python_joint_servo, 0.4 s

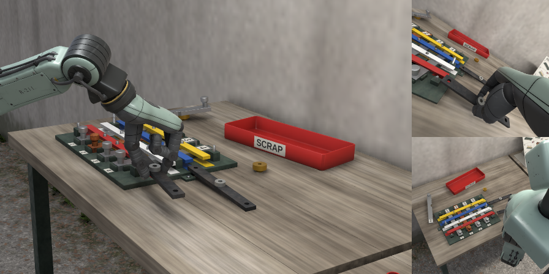R joints 62 6 105 30 -85 -43, 411 -365 61, 5 4 -100, 97 -22 4, 8, tips 20 37 148, 21 74 149, 9 54 75, -13 51 67. Torso joints 745. Base. Camera -262 -1365 501, 59 75 -30, 78 -62 1
arm.servo_j([1.081, 0.110, 1.828, 0.532, -1.490, -0.758])
arm.gripper.move(0.008)
arm.move_thumb(0.020, 0.037, 0.148)
arm.move_index(0.021, 0.074, 0.149)
arm.move_middle(0.009, 0.054, 0.075)
arm.move_ring(-0.013, 0.051, 0.067)
torso.move(0.745)
base.move(0.000, 0.000, 0.000)

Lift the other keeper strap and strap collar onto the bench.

arm.servo_j([1.116, 0.115, 1.661, 0.586, -1.408, -0.941])
arm.gripper.move(0.007)
arm.move_thumb(0.020, 0.036, 0.148)
arm.move_index(0.021, 0.075, 0.149)
arm.move_ring(-0.013, 0.052, 0.068)
